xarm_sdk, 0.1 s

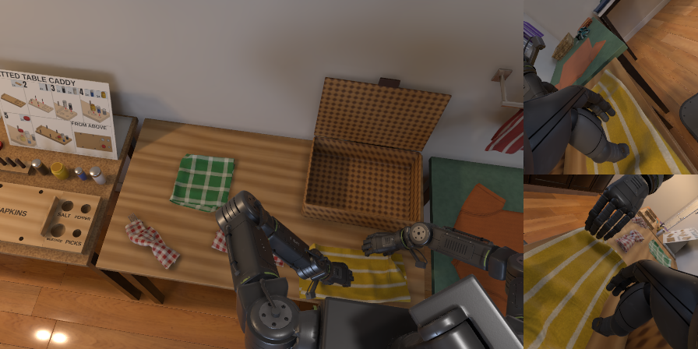R 421 -90 79, 3 1 -100, -11 99 0, 43, tips 13 12 105, 17 67 105, 3 67 105, -11 67 102, -23 69 92. L 309 32 79, 3 0 -100, -10 99 -1, 43, tips 12 -11 104, 17 -67 106, 3 -67 105, -10 -67 102, -23 -69 92. Base. Camera -29 219 1420, 45 6 -89, 15 -99 1
right.set_servo_cartesian([421.4, -90.2, 79.3, 179.8, 1.7, -173.7])
right.set_gripper_position(448)
right.move_thumb(12.5, 11.6, 104.6)
right.move_index(17.2, 66.5, 105.1)
right.move_middle(3.4, 66.9, 105.0)
right.move_ring(-10.9, 67.0, 102.3)
right.move_little(-23.4, 68.8, 91.8)
left.set_servo_cartesian([308.6, 32.3, 79.2, -179.7, 1.7, -174.1])
left.set_gripper_position(451)
left.move_thumb(12.3, -11.4, 104.1)
left.move_index(17.4, -67.1, 105.6)
left.move_middle(3.1, -66.6, 105.0)
left.move_ring(-10.4, -67.3, 102.1)
left.move_little(-23.4, -68.7, 91.9)
base.move(0.0, 0.0, 0.0)

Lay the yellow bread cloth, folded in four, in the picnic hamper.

right.set_servo_cartesian([420.5, -71.5, 71.5, 179.8, 1.2, -173.7])
right.set_gripper_position(451)
right.move_thumb(12.6, 11.6, 104.6)
right.move_middle(3.5, 67.1, 104.9)
right.move_ring(-10.9, 67.2, 102.3)
right.move_little(-23.2, 68.4, 91.6)
left.set_servo_cartesian([305.5, 12.7, 71.7, -179.7, 1.1, -174.1])
left.set_gripper_position(454)
left.move_thumb(12.3, -11.5, 104.1)
left.move_index(17.3, -67.1, 105.5)
left.move_middle(3.8, -65.7, 104.8)
left.move_ring(-10.4, -67.3, 102.0)
left.move_little(-23.0, -68.9, 91.3)
